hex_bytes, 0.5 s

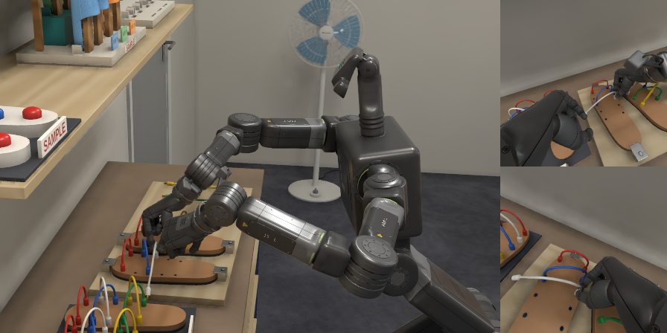R -208 842 1574, -4 97 -24, -98 0 17, 0, tips 15 38 125, 16 54 126, 6 44 70, -10 40 62, -21 39 56. L -124 760 1411, 5 88 47, 99 0 -10, 9, tips 15 -29 124, 15 -64 126, 6 -43 74, -10 -40 66, -21 -39 59. Base. Camera 911, 1 37 93, 100 -3 0

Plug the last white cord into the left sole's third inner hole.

800800800800800800E447FD7498167E38D48038007FF8268017FE8237FC80081F800800800800800800E5E800800800800800800800800800800800800800800800800800800
